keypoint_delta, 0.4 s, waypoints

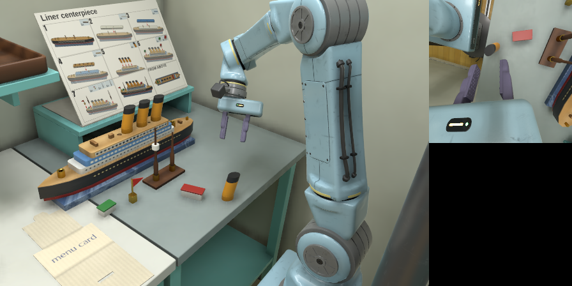R 53 417 780, -11 84 -52, -98 0 21, 37. Camera 571, 3 49 87, 100 -6 0

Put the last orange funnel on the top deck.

R552529480436498500457498545
